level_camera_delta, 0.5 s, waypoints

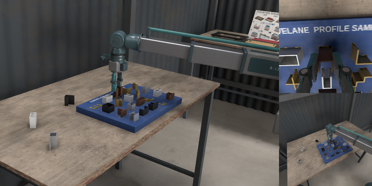R -73 540 1471, 0 100 0, 55 0 84, 25. Base. Camera 1465, 2 36 93, 100 -6 0

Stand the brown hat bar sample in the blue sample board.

R500522500500500500475
